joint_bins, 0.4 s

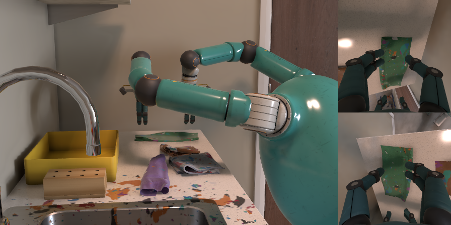R joints 140 37 -90 89 105 -93 -53, 497 4 91, 17 -19 -97, -65 71 -26, 45, tips 0 -32 146, 12 31 146, -12 30 146. L joints 116 56 -66 77 -83 88 0, 628 127 93, 18 -20 -96, 64 -72 27, 45, tips 0 32 145, 12 -30 146, -12 -31 147. Torso joints 394. Base. Camera -452 1310 412, 61 -77 -18, -78 -62 -1

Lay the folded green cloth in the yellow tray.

117 140 137 116 139 132 106 91 128 128 128 128 128 128 128 128 128 143 98 117 83 128 154 116 91 128 128 128 128 128 128 128 128 128 128 128 128 128
